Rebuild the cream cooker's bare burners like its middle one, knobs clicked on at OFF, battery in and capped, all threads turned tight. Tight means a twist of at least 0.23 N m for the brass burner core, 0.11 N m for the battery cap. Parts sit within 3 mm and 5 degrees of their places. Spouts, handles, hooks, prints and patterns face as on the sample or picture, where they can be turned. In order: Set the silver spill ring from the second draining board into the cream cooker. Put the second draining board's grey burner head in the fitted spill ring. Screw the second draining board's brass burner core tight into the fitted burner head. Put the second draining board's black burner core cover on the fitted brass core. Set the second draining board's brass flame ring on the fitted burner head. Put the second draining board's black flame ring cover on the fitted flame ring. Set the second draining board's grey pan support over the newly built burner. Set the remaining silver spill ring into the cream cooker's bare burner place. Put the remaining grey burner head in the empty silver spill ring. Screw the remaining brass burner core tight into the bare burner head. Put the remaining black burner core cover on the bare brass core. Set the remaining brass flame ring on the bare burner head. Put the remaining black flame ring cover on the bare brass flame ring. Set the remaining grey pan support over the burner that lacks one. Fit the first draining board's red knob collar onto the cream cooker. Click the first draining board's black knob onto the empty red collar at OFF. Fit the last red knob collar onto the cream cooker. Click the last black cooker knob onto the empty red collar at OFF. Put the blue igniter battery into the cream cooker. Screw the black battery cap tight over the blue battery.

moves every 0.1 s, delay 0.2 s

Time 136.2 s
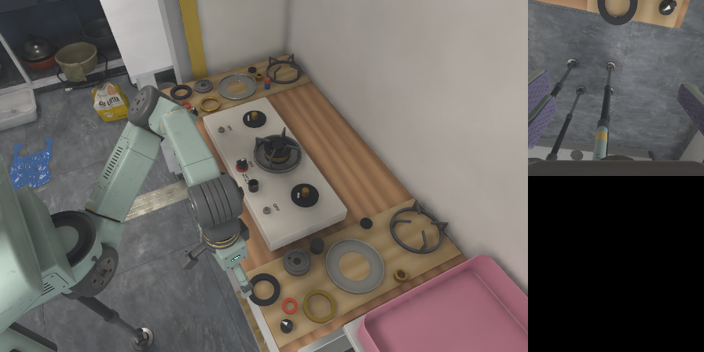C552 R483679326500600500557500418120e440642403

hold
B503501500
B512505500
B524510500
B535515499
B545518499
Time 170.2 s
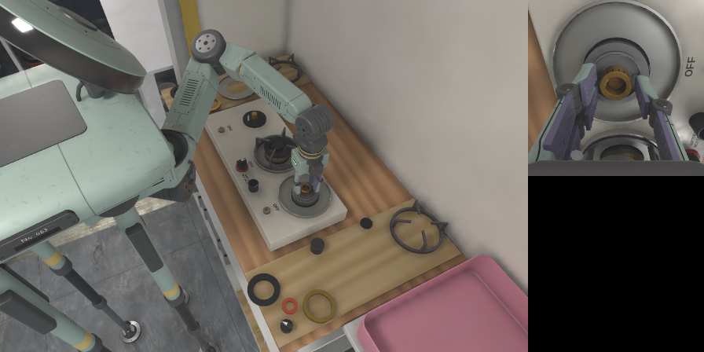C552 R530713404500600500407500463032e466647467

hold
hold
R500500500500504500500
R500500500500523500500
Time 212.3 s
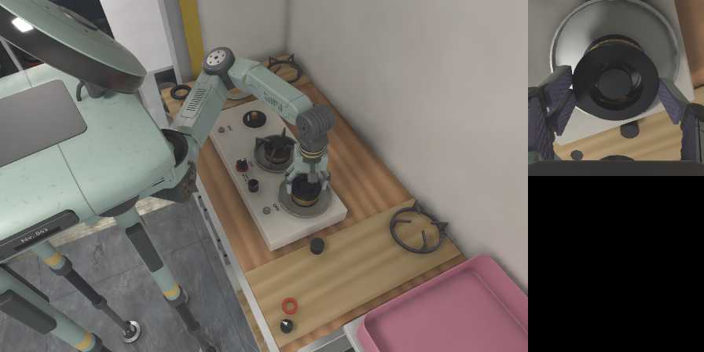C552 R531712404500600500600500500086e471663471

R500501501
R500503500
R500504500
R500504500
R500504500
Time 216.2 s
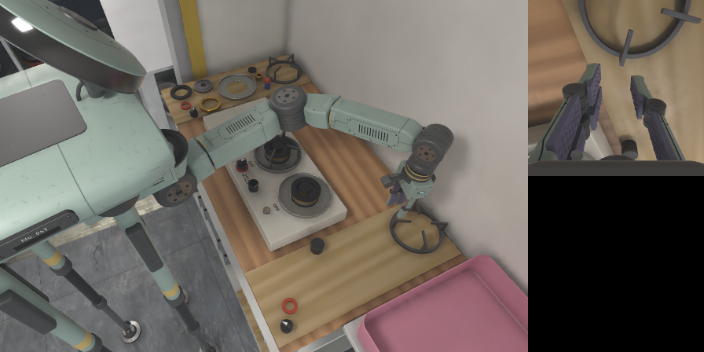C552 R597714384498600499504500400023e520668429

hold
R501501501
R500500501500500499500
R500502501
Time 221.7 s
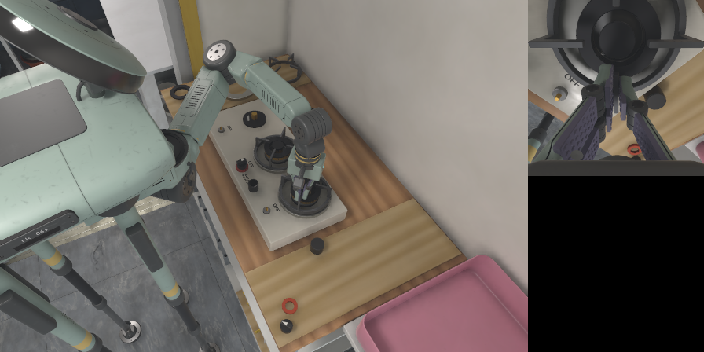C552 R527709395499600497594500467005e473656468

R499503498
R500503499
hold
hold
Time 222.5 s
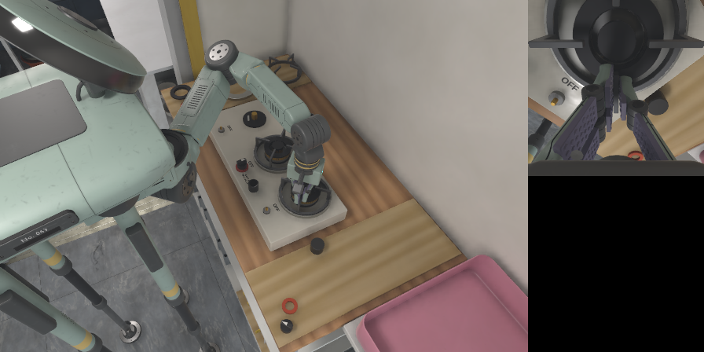C552 R527711394500600500594500467009e474655467

hold
hold
R499487502500500500506
R498474507
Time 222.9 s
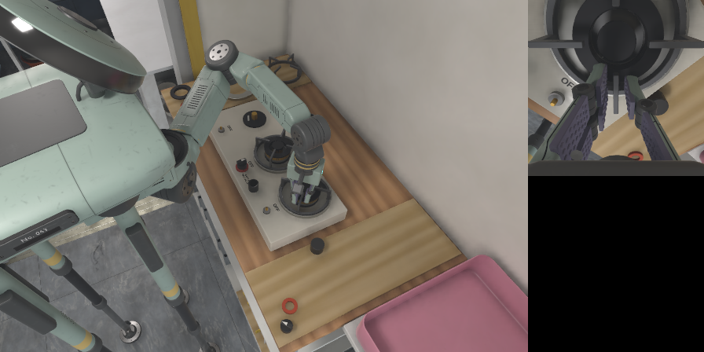C552 R527711394500600500594500467018e474655467

R494470525
R490474545
R486482558
R485491560e446505512
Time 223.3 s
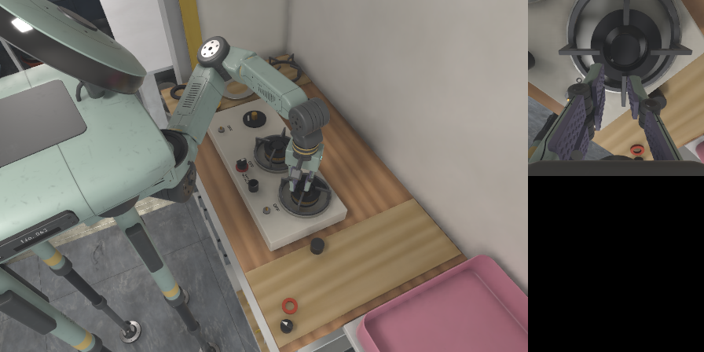C552 R524699407500600500594500467024e464654470

R485496563e442501508
R485499562e448502504
R484502563e449498499
R484504562e456501498
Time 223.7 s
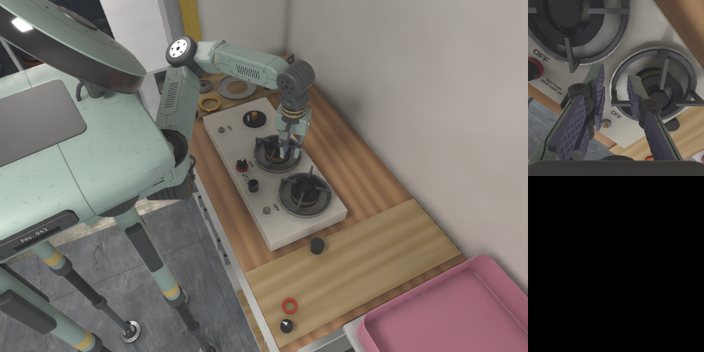C552 R517697434500600499594500467024e441656474

R484505563e461502496
R485506563e466498494
R485507563e472501495
R485508561e480509498
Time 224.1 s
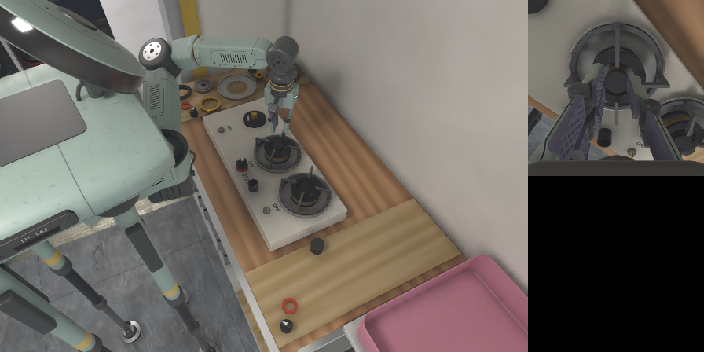C552 R511699458500600499594500467024e424656473

R485511562e485513500
R486512561e490512501
R486512561e493500498
R486513560e496495498
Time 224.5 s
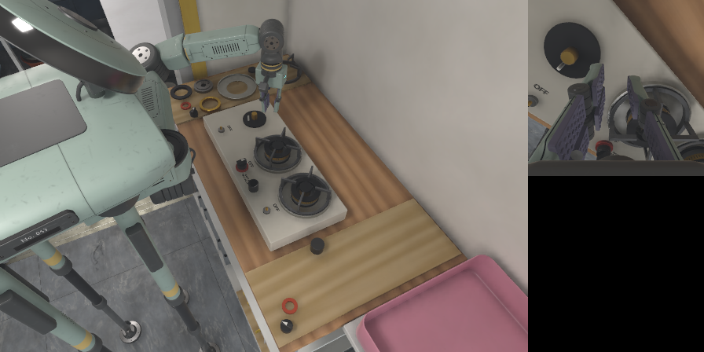C552 R504704487500600499594500467024e417661472

R485515562e500502501
R486517561e505510504
R487519559
R487522559
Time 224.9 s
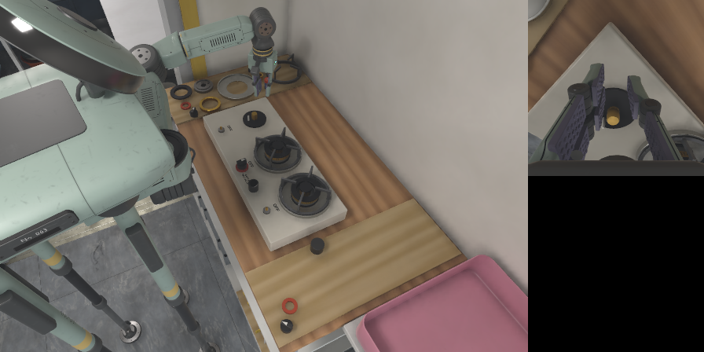C552 R498710510500600499594500467024e417662472

R488526557
R489530553
R492532539
R496528523
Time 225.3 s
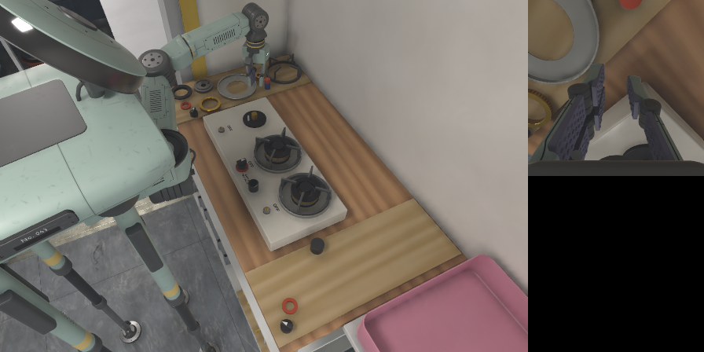C552 R492720534500600499594500467024e424669476

R499517511
hold
hold
hold
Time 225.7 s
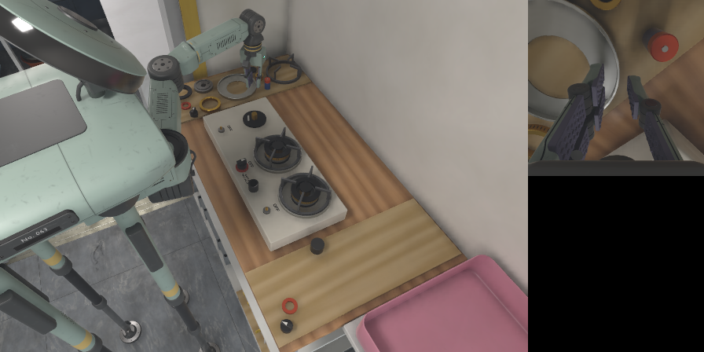C552 R490728541500600500594500467024e427673477

R501509500
R501517500
R500518500
R500513500
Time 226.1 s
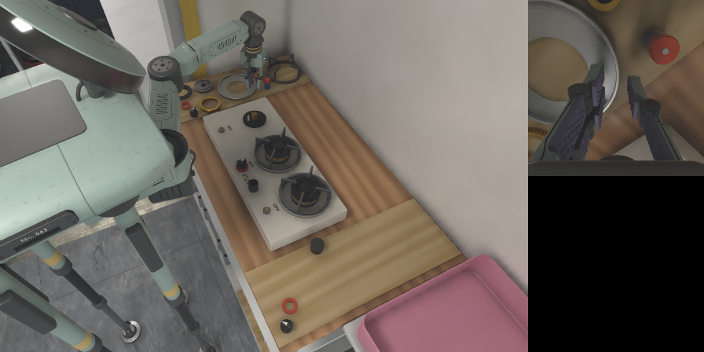C552 R491731541499600500594501467024e427674477

R500507500
hold
hold
R500500500500500500476
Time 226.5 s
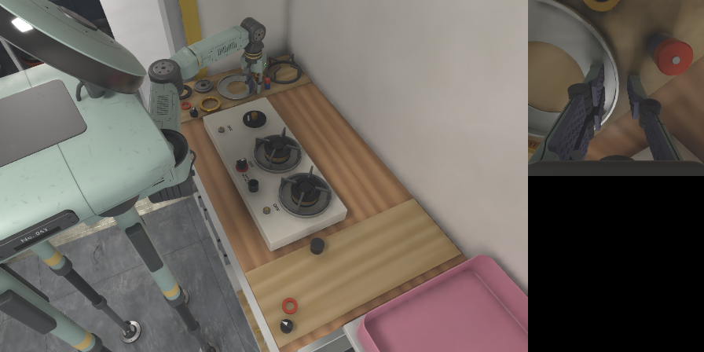C552 R491735541500600500594500467024e427676477

hold
hold
hold
hold
hold
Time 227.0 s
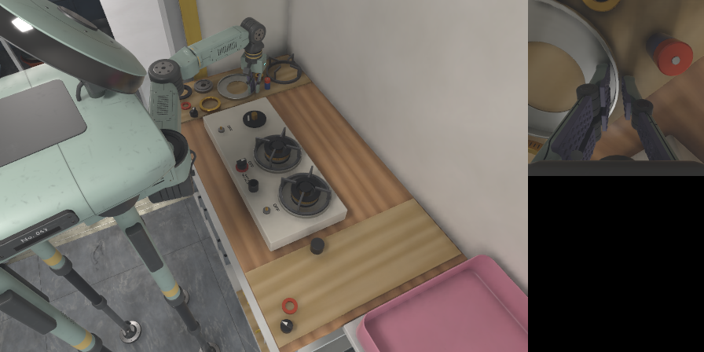C552 R491735541500600500594500467006e427676477

hold
hold
hold
hold
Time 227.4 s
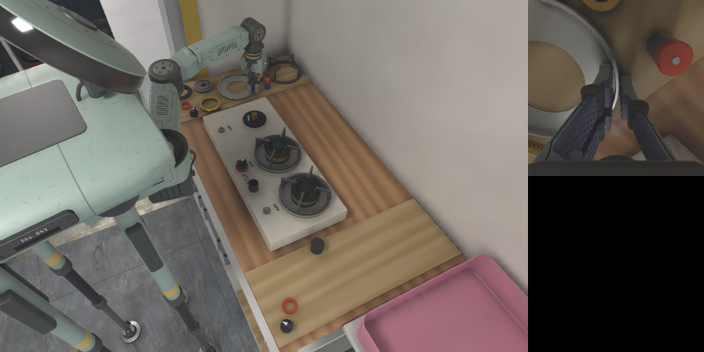C552 R491735541500600500594500467006e427676477

R500490500
R500479499500498500500
R501466494500490500500
R503459488500480500500
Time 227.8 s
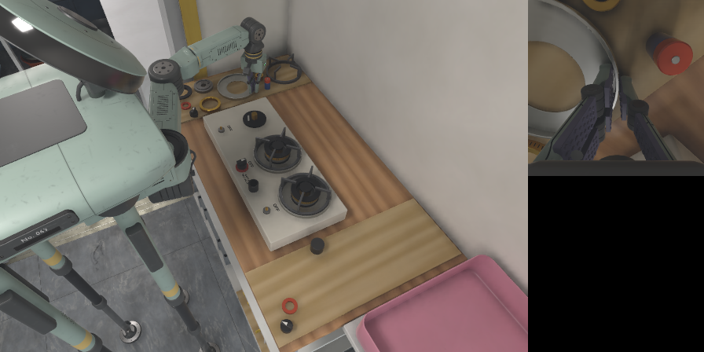C552 R491731541500600500595500468006e427674477

R504458480500469500500
R506464472499462500500
R507472465499459500500
R509478460500458500500
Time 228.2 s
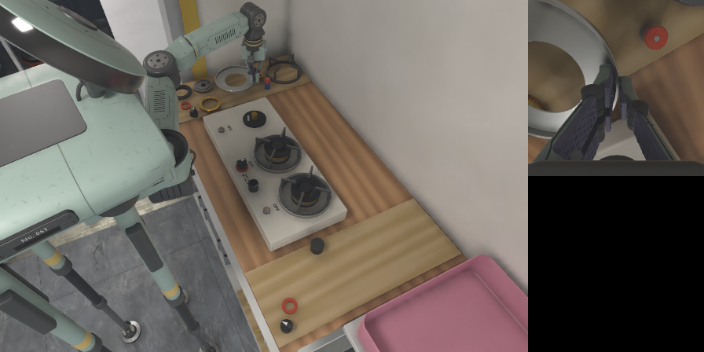C552 R492714533500600500600500509006e423665475

R509486456500458500500
R509494454499458500500
R509505456498459500500
R508513461499461500500
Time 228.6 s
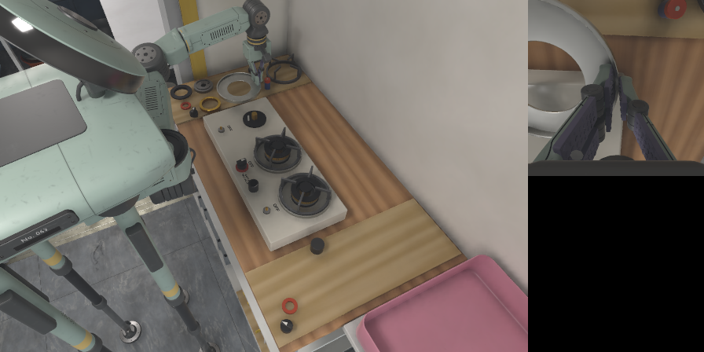C552 R496708514500600501576499565006e417658471

R505521475499467500500
R501523491499476500500
R500515499499487500500
hold
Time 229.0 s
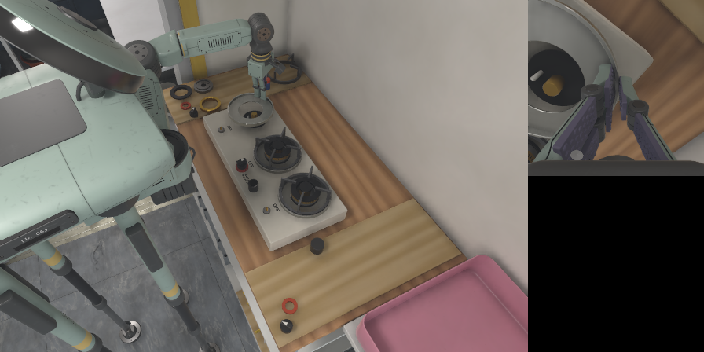C552 R498714503500600501540499592006e414657470

R501500499
hold
hold
hold
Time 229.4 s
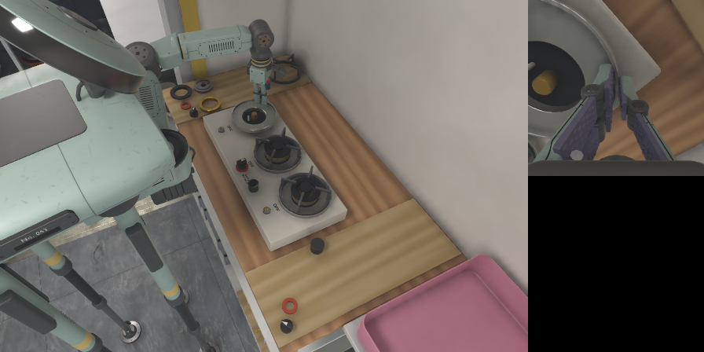C552 R498717503500600500533500594006e414658470

R500501501
R500503501
R500505500
R500505500
R500504500
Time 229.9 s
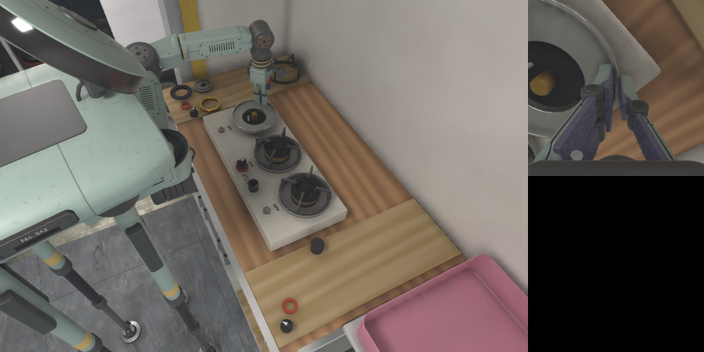C552 R498718504500600500533500594006e414659471

R500504500
R500505500
R500505500
R500504500
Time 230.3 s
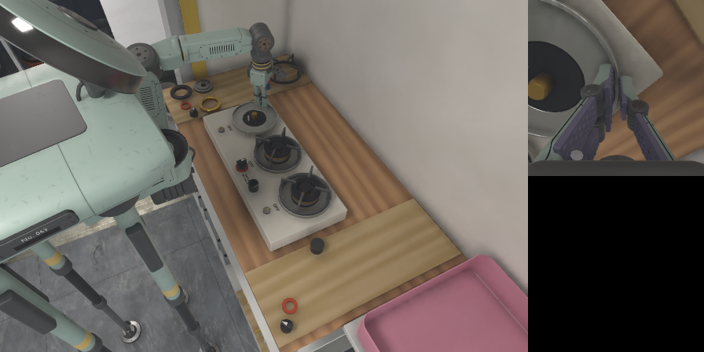C552 R498720503500600500533500594006e414659471

hold
R500500500500500500500
R500498500
hold
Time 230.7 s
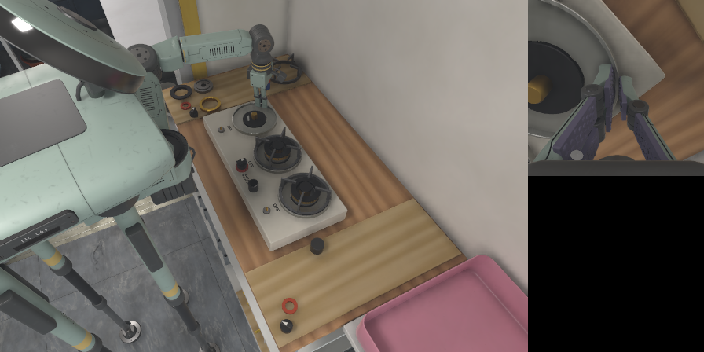C552 R498721503500600500533500594006e414660471

hold
R500500500
hold
R500500500500500500512
R500499500
hold
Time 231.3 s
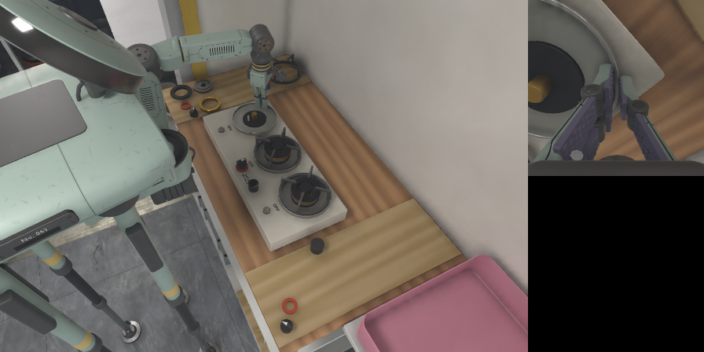C552 R498721503500600500533500594006e414660471

hold
hold
hold
R497487502500500500540
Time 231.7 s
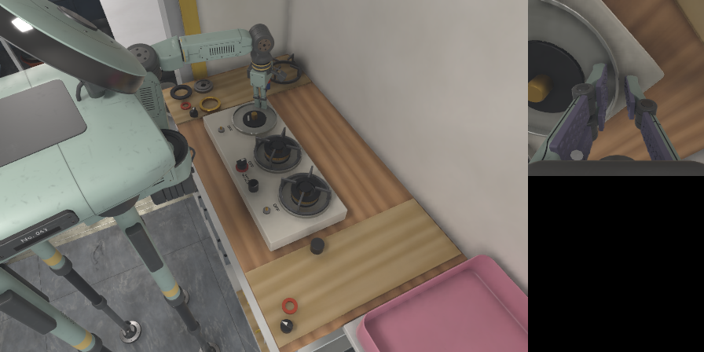C552 R498720503500600500533500594018e414660471

R492476506500499500540
R476476518500492500540
R459484531500483500540
R449494538500475500540
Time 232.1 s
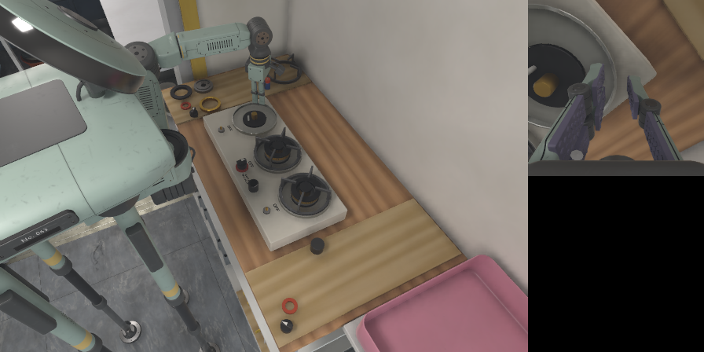C552 R494713507500600500529500596032e412656469

R448502538500470500540
R450508537500468500540
R450511537500467500534
R449514538500467501500
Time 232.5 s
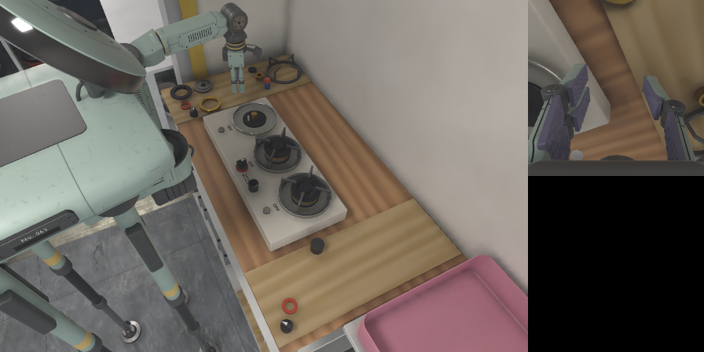C552 R472713523500600500488500599067e403657465

R449516538500467501500
R451519537501467500500
R453521535501468500500
R462522528501473501500
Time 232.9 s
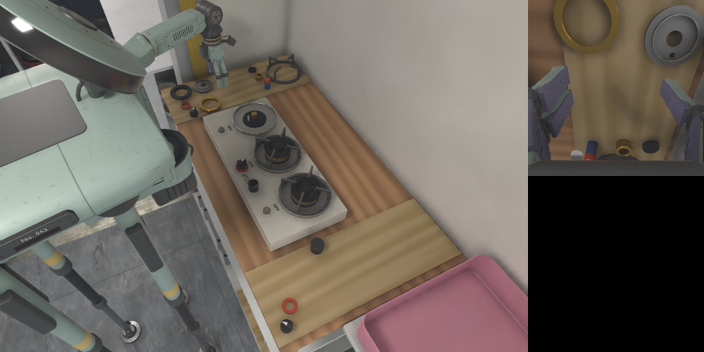C552 R451719539501600499442501582092e399661465

R475521519501481501500
R489513510501491501500
R496505504
hold
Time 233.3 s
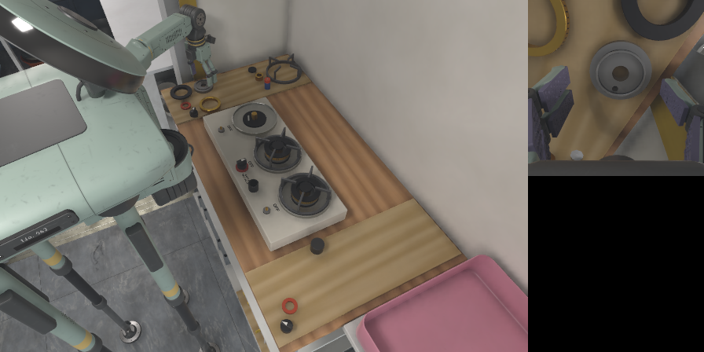C552 R438727548500600499421500561092e400665466

hold
R501511500500500500500
R501521500
R500522500
